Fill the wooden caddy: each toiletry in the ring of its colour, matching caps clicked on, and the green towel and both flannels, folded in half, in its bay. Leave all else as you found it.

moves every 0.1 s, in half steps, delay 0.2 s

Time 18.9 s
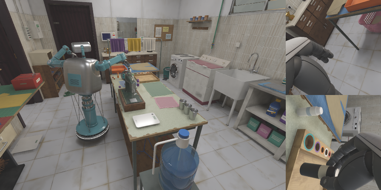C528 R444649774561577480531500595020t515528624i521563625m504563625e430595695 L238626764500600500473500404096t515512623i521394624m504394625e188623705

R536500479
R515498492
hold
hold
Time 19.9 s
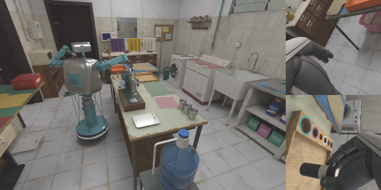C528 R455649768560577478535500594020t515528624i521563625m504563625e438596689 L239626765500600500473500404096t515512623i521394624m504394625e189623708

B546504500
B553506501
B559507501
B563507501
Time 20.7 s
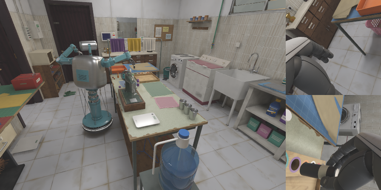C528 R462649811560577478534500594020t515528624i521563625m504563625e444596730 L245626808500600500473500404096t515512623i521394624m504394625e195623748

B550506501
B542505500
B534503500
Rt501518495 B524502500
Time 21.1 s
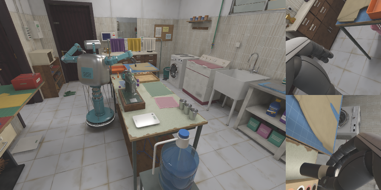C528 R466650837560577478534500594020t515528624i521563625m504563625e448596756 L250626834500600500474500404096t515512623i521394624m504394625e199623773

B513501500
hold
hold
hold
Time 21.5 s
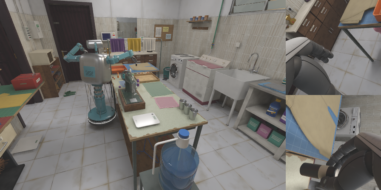C528 R468650848560577478534500594020t515528624i521563625m504563625e450596767 L252626845500600499474499404096t515512623i521394624m504394625e201623785

hold
hold
hold
R518500491500498500500
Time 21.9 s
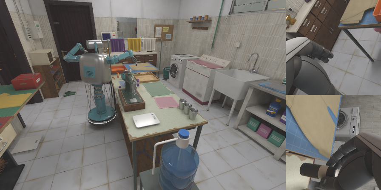C528 R468649848560577478534500594020t515528624i521563625m504563625e450596767 L251626844500600500474500404096t515512623i521394624m504394625e201623784

R539500482500494500500
R563504474500492502500
R580506466502490502500
R589508466502488502500
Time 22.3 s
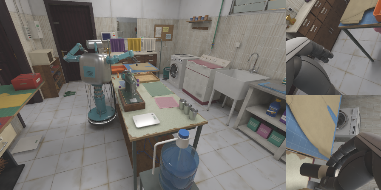C528 R473649845561577480532500595020t515528624i521563625m504563625e454598761 L251626844500600500474500404096t515512623i521394624m504394625e201623784

R589512466500490502500e525514447
R588516468500490502500e519510457
R590520472502490502500
R589524474502492500500
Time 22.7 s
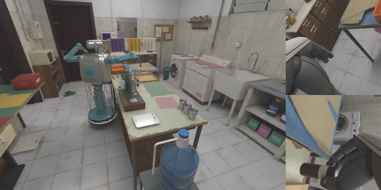C528 R490651839560578484525500597020t515528624i521563625m504563625e459601752 L251626844500600500474500404096t515512623i521394624m504394625e201623784

R589528476500494500500
R586530480
R585534486500498500500
R582542491
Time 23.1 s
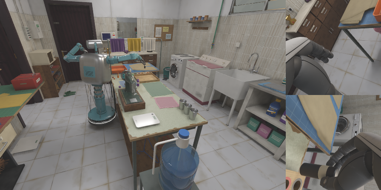C528 R511657833560579488519501598020t515528624i521563625m504563625e461606746 L251626844500600500474500404096t515512623i521394624m504394625e201623784

R574548494
R553542497
R531528499
R514514500
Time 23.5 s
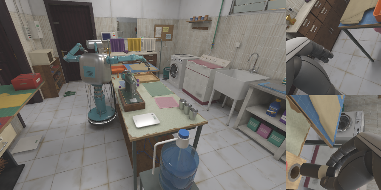C528 R526665830560579488519501598020t515528624i521563625m504563625e460610751 L251626844500600500474500404096t515512623i521394624m504394625e201623784

hold
hold
hold
R498502500
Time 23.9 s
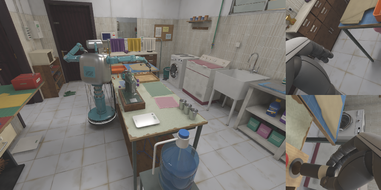C528 R531669830561579488518500598020t515528624i521563625m504563625e459613755 L251626844500600500474500404096t515512623i521394624m504394625e201623784

R500508500
R500512500500498500500
R500512500
R500510498
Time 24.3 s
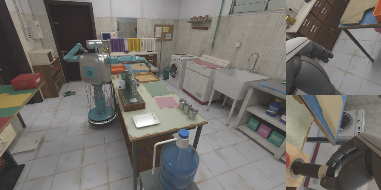C528 R531670830561579488518501598020t515528624i521563625m504563625e459614755 L251626844500600500474500404096t515512623i521394624m504394625e201623784

R500510500
R500512500
R500512500e497498506
R500512500
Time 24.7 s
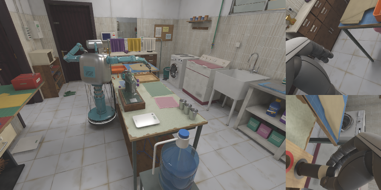C528 R531673830561579489518500598020t515528624i521563625m504563625e459615755 L251626844500600500474500404096t515512623i521394624m504394625e201623784

R500510502
R498512500
R500510500
R500512500
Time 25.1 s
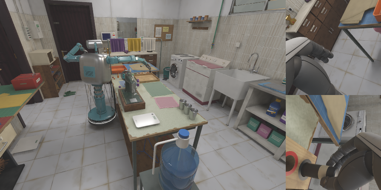C528 R531676830561579489518500598020t515528624i521563625m504563625e458615756 L251626844500600500474500404096t515512623i521394624m504394625e201623784

R500512500
R500512500
R500512500
R500510500
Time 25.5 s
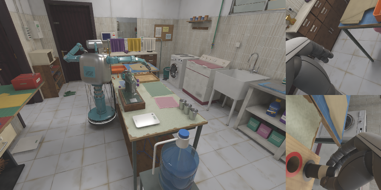C528 R531678830561579489518500598020t515528624i521563625m504563625e458617757 L251626844500600500474500404096t515512623i521394624m504394625e201623784

R500510500
R500512500
R500512500
R500512500
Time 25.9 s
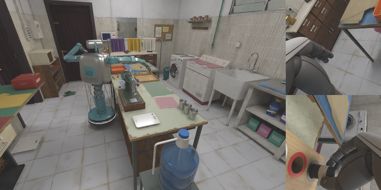C528 R531680830561579489518500598020t515528624i521563625m504563625e458618757 L251626844500600500474500404096t515512623i521394624m504394625e201623784

R498512500
R498514500
R500500500
hold
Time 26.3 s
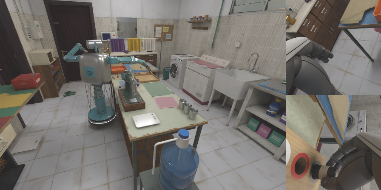C528 R531682830561578489518500598020t514528624i520563625m504563625e457619758 L251626844500600500474500404096t515512623i521394624m504394625e201623784

hold
hold
hold
hold
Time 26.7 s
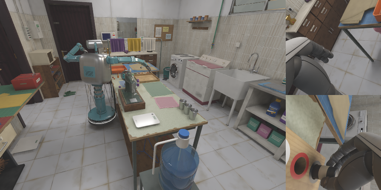C528 R531681830561579489518500598020t514528624i521563625m504563625e457619758 L251626844500600500474500404096t515512623i521394624m504394625e201623784

R500502498t502510498i500494498m500497499
Rt501500500i500499500m500499500
Rt500499500i500501500m500501500
Rt500499500i500502500m500502500
Rt500499500i500502500m500503500
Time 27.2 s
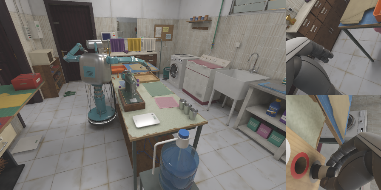C528 R531681830561579489518500598022t514526625i521564625m504563625e458619758 L251626844500600500474500404096t515512623i521394624m504394625e201623784

Rt500498500i500503500m500503500
Rt500492500i500509500m500509500
Rt501494500
hold
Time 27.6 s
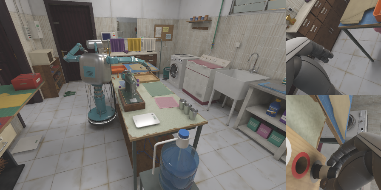C528 R531682830561579489518500598027t514525624i521567625m503567625e458619758 L251626844500600500474500404096t515512623i521394624m504394625e201623784

hold
Rm501501500
hold
hold
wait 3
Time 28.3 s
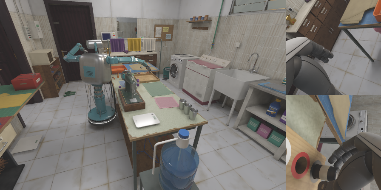C528 R531682830561579489518500598040t515519624i521574625m504575625e458619758 L251626844500600500474500404096t515512623i521394624m504394625e201623784

R498488500
R496466497
R487442496502498502500
R473424494501492504500
R464426494501482506500
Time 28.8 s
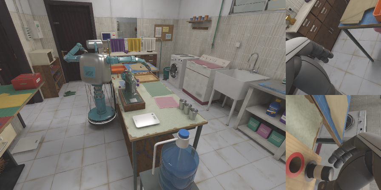C528 R530677830561579489517500598040t515519624i521574625m504575625e458617756 L251626844500600500474500404096t515512623i521394624m504394625e201623784

R462448494500474510500
R462470494500468514500
R464480494499464516500
R466484497499464516500
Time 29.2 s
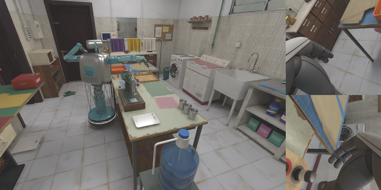C528 R522664829557582498503500600040t515519624i521574625m504575625e462610745 L251626844500600500474500404096t515512623i521394624m504394625e201623784

R466486497500464514500
R464488498498464514500
R460490498495464515500
R454492497492466515500
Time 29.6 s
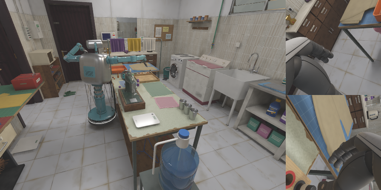C528 R514660829547588512476500597040t515519624i521574625m504575625e463611740 L251626844500600500474500404096t515512623i521394624m504394625e201623784

R448490496490466513500
R446490493490466513500e497490508
R445492491490466513500
R443492489490466513500
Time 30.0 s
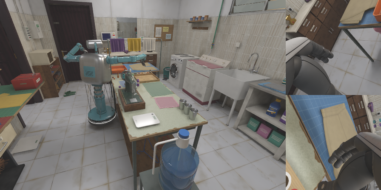C528 R502658828532593517449502586040t515519624i521574625m504575625e463610741 L251626844500600500474500404096t515512623i521394624m504394625e201623784

R439494488488464512500
R437494488488464512500
R437494486488466510500
R436496483488466510500
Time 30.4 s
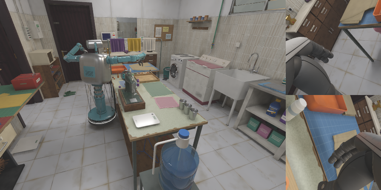C528 R489657826520597517428503570040t515519624i521574625m504575625e462610743 L251626844500600500474500404096t515512623i521394624m504394625e201623784

R434496483490464511500
R430498483490464509500
R426498480490464509500e500490502
R423496477491464507500
